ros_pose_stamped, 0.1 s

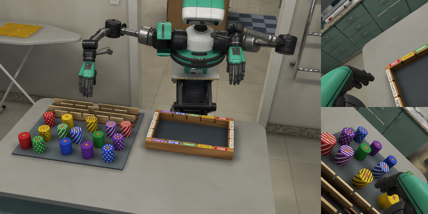R 404 -563 164, 0 0 -100, 100 -4 0, 96, tips 15 -12 123, 21 106 124, 4 106 125, -13 107 122, -28 104 102. L 476 110 294, 0 0 -100, -100 0 0, 96, tips 15 12 123, 21 -106 124, 4 -106 125, -13 -107 122, -28 -104 102. Base. Camera 1906 -221 1057, -83 0 -55, -1 100 2
right_pose: {position: {x: 0.4037, y: -0.5630, z: 0.1641}, orientation: {x: -0.720, y: -0.694, z: 0.000, w: 0.002}}
right_gripper: {position: 0.0960}
right_thumb: {thumb_x: 0.0150, thumb_y: -0.0121, thumb_z: 0.1231}
right_index: {index_x: 0.0211, index_y: 0.1057, index_z: 0.1242}
right_middle: {middle_x: 0.0040, middle_y: 0.1063, middle_z: 0.1253}
right_ring: {ring_x: -0.0125, ring_y: 0.1067, ring_z: 0.1216}
right_little: {little_x: -0.0282, little_y: 0.1044, little_z: 0.1022}
left_pose: {position: {x: 0.4759, y: 0.1102, z: 0.2943}, orientation: {x: 0.707, y: -0.707, z: 0.000, w: 0.000}}
left_gripper: {position: 0.0960}
left_thumb: {thumb_x: 0.0151, thumb_y: 0.0120, thumb_z: 0.1231}
left_index: {index_x: 0.0211, index_y: -0.1057, index_z: 0.1242}
left_middle: {middle_x: 0.0040, middle_y: -0.1062, middle_z: 0.1253}
left_ring: {ring_x: -0.0125, ring_y: -0.1069, ring_z: 0.1216}
left_little: {little_x: -0.0281, little_y: -0.1044, little_z: 0.1022}
base: {forward: 0.0000, left: 0.0000, turn_left: 0.000}

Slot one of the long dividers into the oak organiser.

right_pose: {position: {x: 0.4039, y: -0.5631, z: 0.1527}, orientation: {x: -0.719, y: -0.695, z: 0.001, w: 0.001}}
right_thumb: {thumb_x: 0.0150, thumb_y: -0.0091, thumb_z: 0.1241}
right_index: {index_x: 0.0211, index_y: 0.1027, index_z: 0.1252}
right_middle: {middle_x: 0.0040, middle_y: 0.1033, middle_z: 0.1253}
right_ring: {ring_x: -0.0125, ring_y: 0.1037, ring_z: 0.1216}
right_little: {little_x: -0.0281, little_y: 0.1024, little_z: 0.1032}
left_pose: {position: {x: 0.4747, y: 0.1201, z: 0.2940}, orientation: {x: 0.707, y: -0.707, z: 0.000, w: 0.000}}
base: {forward: 0.0000, left: 0.0001, turn_left: 0.000}
